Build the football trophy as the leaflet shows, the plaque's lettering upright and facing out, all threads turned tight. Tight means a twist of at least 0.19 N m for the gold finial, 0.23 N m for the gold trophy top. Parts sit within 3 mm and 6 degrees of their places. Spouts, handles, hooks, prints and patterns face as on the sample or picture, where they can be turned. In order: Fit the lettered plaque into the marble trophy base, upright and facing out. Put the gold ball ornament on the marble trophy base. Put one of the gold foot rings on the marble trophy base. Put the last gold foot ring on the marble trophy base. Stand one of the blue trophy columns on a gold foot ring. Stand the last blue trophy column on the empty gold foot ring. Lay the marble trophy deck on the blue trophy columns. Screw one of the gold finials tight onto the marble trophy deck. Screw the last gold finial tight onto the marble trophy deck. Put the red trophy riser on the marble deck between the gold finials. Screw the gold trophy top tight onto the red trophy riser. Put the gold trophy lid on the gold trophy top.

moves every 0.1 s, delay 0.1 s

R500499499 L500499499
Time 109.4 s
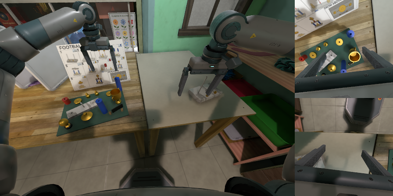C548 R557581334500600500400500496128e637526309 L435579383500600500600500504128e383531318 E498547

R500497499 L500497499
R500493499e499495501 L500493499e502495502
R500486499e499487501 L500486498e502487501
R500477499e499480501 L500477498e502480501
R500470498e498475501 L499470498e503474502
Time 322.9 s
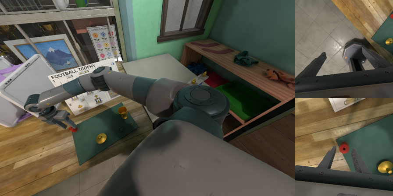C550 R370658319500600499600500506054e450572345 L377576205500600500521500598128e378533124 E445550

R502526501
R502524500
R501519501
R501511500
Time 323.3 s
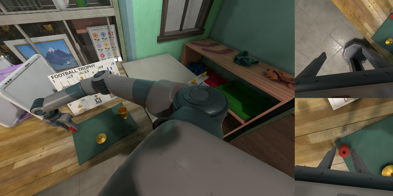C550 R370665319500600499600500506054e450576343 L378576205500600500522500598128e378533124 E445550

hold
R502501500
R502499500500500500460
R502499500500500500460
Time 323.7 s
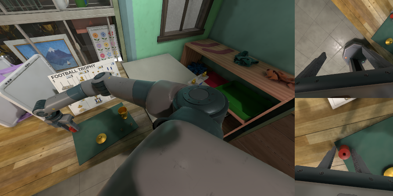C550 R370668319500600499600500506054e450578342 L378576205500600500522500598128e378533124 E445550

R501499500500500500460
R501499500500500501490
R501499500500500501490
R502499500500500500490
hold
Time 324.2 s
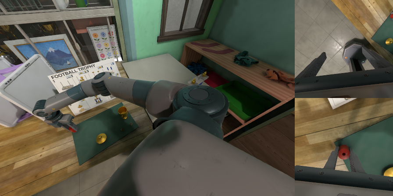C550 R370668319500600500600500506035e450578342 L378576205500600500522500598128e378533124 E445550

hold
hold
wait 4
R503499501
hold
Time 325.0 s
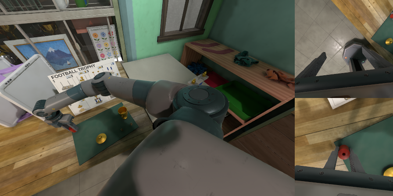C550 R370668319500600500600500506035e450578342 L378576205500600500522500598128e377533124 E445550

hold
R502499501
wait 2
R503487501
R506473502
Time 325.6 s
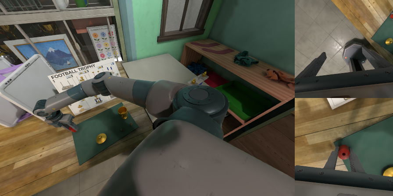C550 R371668319500600500600500506035e450578342 L378576205500600500522500598128e377533124 E445550

R517456506
R531446512500499500500
R550449519500498500500
R566458525e550474556
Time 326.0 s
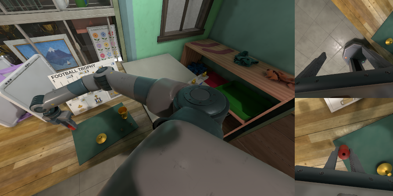C550 R374658320500600500600500506035e454573349 L378577205500600500522500598128e378533124 E445550

R577469529499498499500
R583476532499498499500
R585481532499497499500
R586483532500497499500
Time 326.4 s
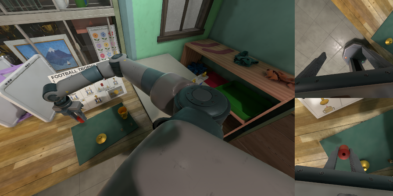C550 R394646329499600500600501509035e470566367 L378577205500600500522500598128e377533123 E445550

R586483532500497499500
R586483532500497499500e578486535
R586484533e581485530
R587484533500497499500e584483525
